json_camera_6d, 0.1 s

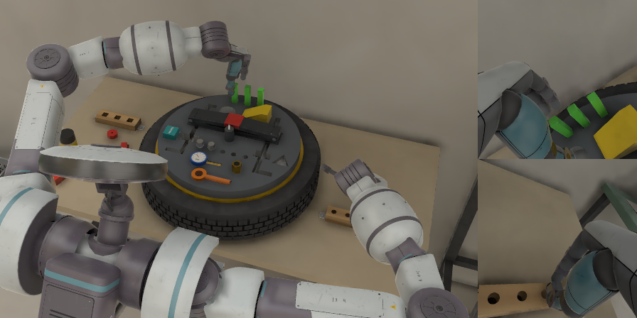R 370 146 1689, -1 72 70, 75 -45 47, 3, tips 21 40 153, 25 73 155, 9 54 81. L -9 -243 1815, 0 71 70, -34 66 -67, 67, tips 21 -14 153, 30 -101 155, 6 -102 154. Base. Camera 1359, 0 -72 -70
{"right": {"position": [0.370, 0.146, 1.689], "rotation": [-0.656, -0.530, 0.538, 0.755, -0.454, 0.473], "gripper": 0.003, "thumb": [0.021, 0.040, 0.153], "index": [0.025, 0.073, 0.155], "middle": [0.009, 0.054, 0.081]}, "left": {"position": [-0.009, -0.243, 1.815], "rotation": [0.941, 0.238, -0.242, -0.339, 0.661, -0.669], "gripper": 0.067, "thumb": [0.021, -0.014, 0.153], "index": [0.030, -0.101, 0.155], "middle": [0.006, -0.102, 0.154]}, "base": [0.000, 0.000, 0.000]}

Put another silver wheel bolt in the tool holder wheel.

{"right": {"position": [0.360, 0.107, 1.657], "rotation": [-0.656, -0.528, 0.539, 0.754, -0.455, 0.473], "gripper": 0.000, "thumb": [0.024, 0.057, 0.148], "index": [0.027, 0.057, 0.150], "middle": [0.009, 0.055, 0.079]}, "left": {"position": [-0.063, -0.240, 1.810], "rotation": [0.903, 0.301, -0.305, -0.429, 0.635, -0.643], "gripper": 0.069, "thumb": [0.021, -0.013, 0.153], "index": [0.030, -0.102, 0.155], "middle": [0.006, -0.103, 0.154]}, "base": [0.000, 0.000, 0.000]}
